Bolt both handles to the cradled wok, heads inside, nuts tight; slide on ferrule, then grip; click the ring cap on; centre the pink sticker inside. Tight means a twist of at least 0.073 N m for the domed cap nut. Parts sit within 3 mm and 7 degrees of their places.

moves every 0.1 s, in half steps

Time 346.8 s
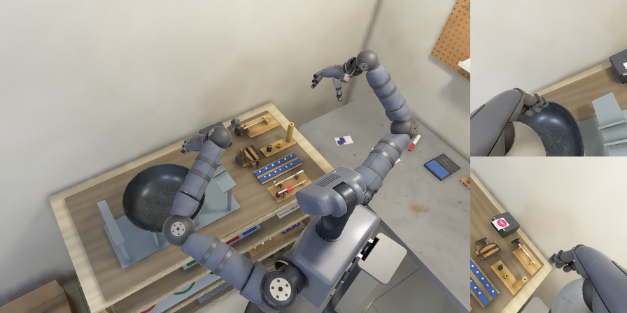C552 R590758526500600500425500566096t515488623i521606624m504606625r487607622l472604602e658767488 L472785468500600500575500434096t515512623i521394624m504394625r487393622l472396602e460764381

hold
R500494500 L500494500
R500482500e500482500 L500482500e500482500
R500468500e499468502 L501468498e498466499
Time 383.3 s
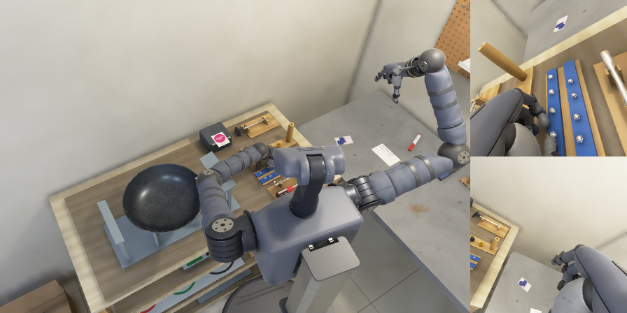C552 R635735505500600500466500594072t515488623i515606624m506544574r490540566l479539559e676744439 L548867520500600500438500422006t517468607i518438608m506456573r490458563l478460557e479797447

Lt500495500
Li500505500l501501502
Lt500501500i500506500
Lt500503500
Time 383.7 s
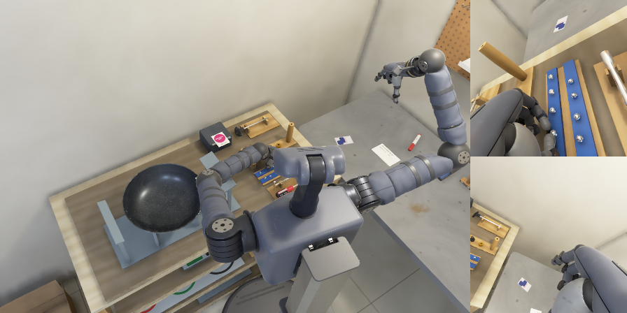C552 R635735505500600500466500594072t515488623i515606624m506544574r490540566l479539559e676744439 L548867520500600500438500422000t517465607i519444608m506457574r490459566l479461560e478797447

Li501505500
Lt500498499i500502499m500500499l500500499
Lt501496498i501502498m500500497r500500497l500500498
Lt500495500i500502500m500499500r500501500l500499500
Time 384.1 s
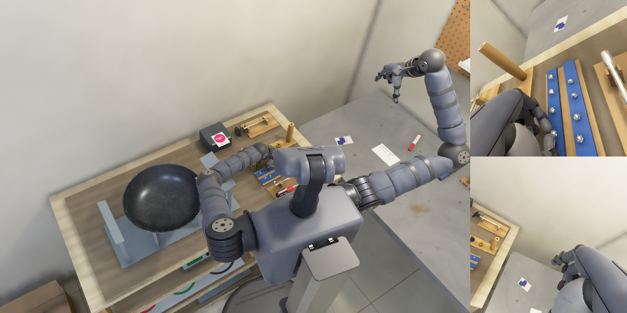C552 R635735505500600500466500594072t515488623i515606624m506544574r490540566l479539559e676744439 L548867520500600500438500422000t518465606i519448607m507457573r490459565l479461558e479797447

Lt500496500m500500501r500500501l500500501
Lt500499500i500502499m500500501r500500501l500500501
Lt501499499m500500498r500499498l501500498
Lt501498499i501503498m500500497r500500497
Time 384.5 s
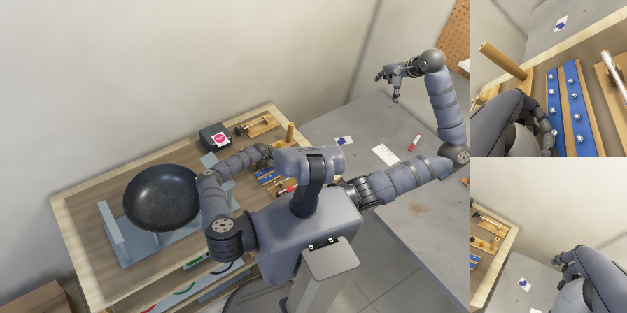C552 R635735505500600500466500594072t515488623i515606624m506544574r490540566l479539559e676744439 L548867520500600500438500422000t517463606i519449607m507456572r490459565l479461558e478797447

Lm500500497r500500497l501500497
Lm500500497r500500497
Ll500499498
Lm500500498r500499498
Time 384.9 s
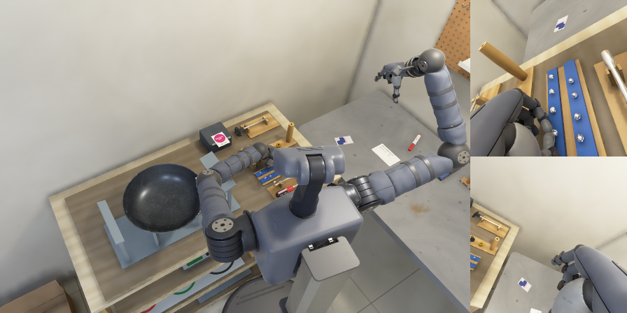C552 R635735505500600500466500594072t515488623i515606624m506544574r490540566l479539559e676744439 L547867520500600500438500422000t517463606i520449607m507456569r490460561l479460556e478797447

hold
Lt501497499
L501498498i500503499m500500499l500500499
L501496498t501496498i500503498m500499498r500499498
